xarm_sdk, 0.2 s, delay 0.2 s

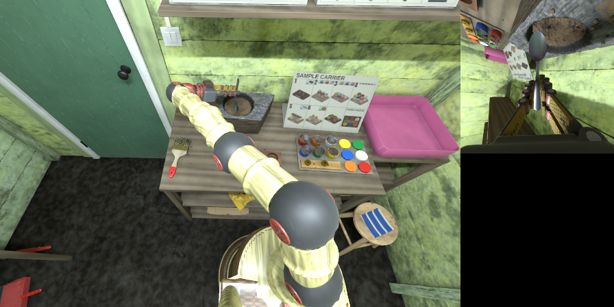R 754 196 1068, 44 -82 -35, 82 53 -21, 10. Base. Head 2 60. Camera 46 199 1716, 50 1 -87, 3 -100 0
arm.set_servo_cartesian([754.5, 196.5, 1067.8, -149.7, 66.0, 150.9])
arm.set_gripper_position(65)
base.move(0.0, 0.0, 0.0)
head.move(1.7, 59.6)

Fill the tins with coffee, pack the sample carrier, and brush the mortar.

arm.set_servo_cartesian([756.9, 198.2, 1046.1, -174.8, 64.9, 117.1])
arm.set_gripper_position(0)
